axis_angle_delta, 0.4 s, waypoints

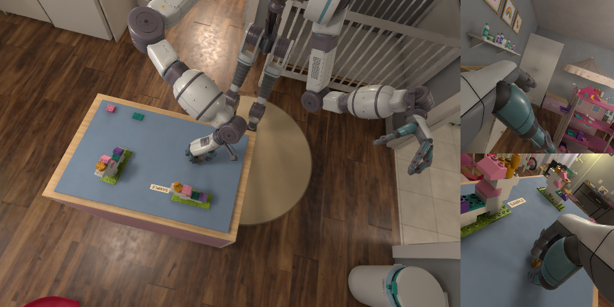R 696 6 38, 1 -1 -100, 49 -87 1, 30, tips 22 32 153, 33 82 155, 9 82 154. L 470 638 323, 79 -43 -43, -60 -69 -41, 119, tips 21 13 152, 30 -130 154, 6 -130 154. Base. Camera 1041 196 1022, -40 -8 -91, -43 90 11

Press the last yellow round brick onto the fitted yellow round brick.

right position: 0.0 -0.1 0.0; rotation: -0.28 -0.76 -0.58 0.9; gripper: 2.3; thumb: 0.0 0.4 0.0; index: 0.0 -0.4 0.0; middle: 0.0 -0.4 0.0
left position: 0.0 0.0 -0.1
base: 0.0 0.0 0.0
